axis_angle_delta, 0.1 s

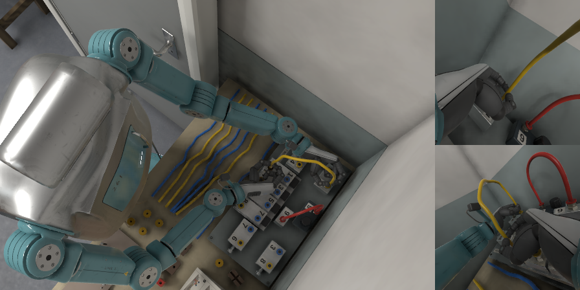R 493 178 92, 15 96 -25, 99 -16 0, 0, tips 18 37 106, 19 54 108, 7 45 65. L 679 153 92, 46 -86 -22, -88 -47 0, 0, tips 18 -37 106, 20 -55 108, 7 -44 63. Base. Camera 432 -150 1406, -9 24 -97, 96 29 -1

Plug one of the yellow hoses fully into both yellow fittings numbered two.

right position: 0.0 0.0 -0.1; rotation: -0.20 0.76 -0.62 0.1; gripper: 1.1; thumb: -0.1 -1.0 0.1; index: -0.2 1.2 0.0; middle: 0.0 -0.1 0.5
left position: 0.0 0.0 -0.1; rotation: 0.49 0.78 0.39 0.1; gripper: 1.1; thumb: -0.1 0.9 0.2; index: -0.2 -1.2 0.0; middle: -0.1 0.1 1.0
base: 0.0 0.0 0.0
